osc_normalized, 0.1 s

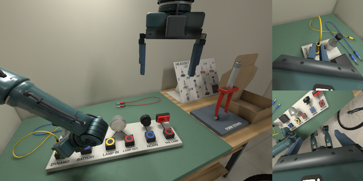R 414 -39 374, 0 0 -100, 0 -100 0, 110. L 393 319 90, 18 81 -55, 98 -22 0, 12. Base. Head 6 27. Camera 121 9 460, 89 9 -45, 10 -100 0

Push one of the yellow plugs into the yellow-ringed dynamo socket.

[0.000, 0.000, 0.000, 0.000, 0.000, 0.000, -1.00, -0.005, -0.005, -0.026, 0.000, 0.000, 0.000, 1.00, 0.000, 0.000, 0.000, 0.000, 0.000]
